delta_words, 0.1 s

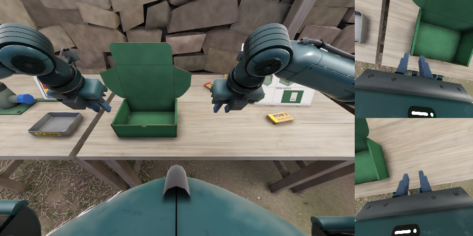R 147 258 295, 0 93 38, 100 0 1, 27. L -249 258 296, 1 93 37, 100 0 -1, 27. Base. Head 0 46. Camera 1206, 0 72 70, 100 0 0

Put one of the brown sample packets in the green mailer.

R right 0 L right 0 B504489497 E499500
